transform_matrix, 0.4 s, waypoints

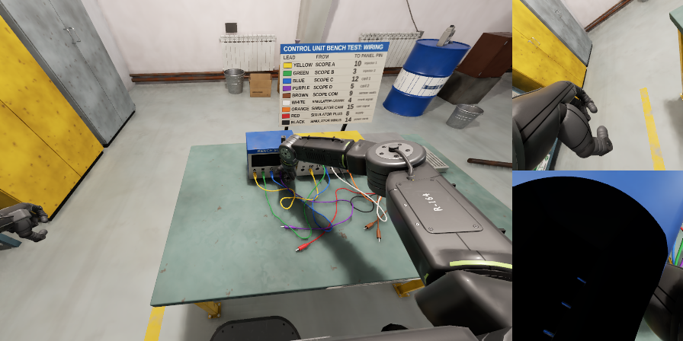R 640 -150 33, 22 56 -80, -1 -82 -58, 0, tips 13 30 89, 15 47 91, 5 36 56, -8 34 50, -18 33 45. L 379 489 188, 3 -4 -100, -87 -50 0, 14, tips 14 -21 91, 14 -58 91, 5 -36 62, -9 -34 56, -18 -33 50. Base. Head -5 46. Camera 131 -6 605, 69 -6 -72, -9 -100 0
right matrix: 0.975 -0.007 0.223 0.640 -0.134 -0.818 0.560 -0.150 0.178 -0.575 -0.798 0.033; gripper: 0.000; thumb: 0.013 0.030 0.089; index: 0.015 0.047 0.091; middle: 0.005 0.036 0.056; ring: -0.008 0.034 0.050; little: -0.018 0.033 0.045
left matrix: 0.497 -0.867 0.028 0.379 -0.866 -0.498 -0.042 0.489 0.051 -0.004 -0.999 0.188; gripper: 0.014; thumb: 0.014 -0.021 0.091; index: 0.014 -0.058 0.091; middle: 0.005 -0.036 0.062; ring: -0.009 -0.034 0.056; little: -0.018 -0.033 0.050
base: 0.000 0.000 0.000
head: -0.088 0.804

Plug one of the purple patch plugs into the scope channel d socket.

right matrix: 0.975 -0.008 0.223 0.646 -0.135 -0.817 0.561 -0.150 0.178 -0.576 -0.798 0.033; thumb: 0.017 0.049 0.077; index: 0.020 0.027 0.076; middle: 0.005 0.037 0.054; ring: -0.009 0.035 0.048; little: -0.018 0.034 0.043
left matrix: 0.497 -0.867 0.028 0.380 -0.866 -0.498 -0.042 0.490 0.050 -0.004 -0.999 0.187; ring: -0.009 -0.033 0.056
base: 0.001 0.000 0.001
head: -0.085 0.804
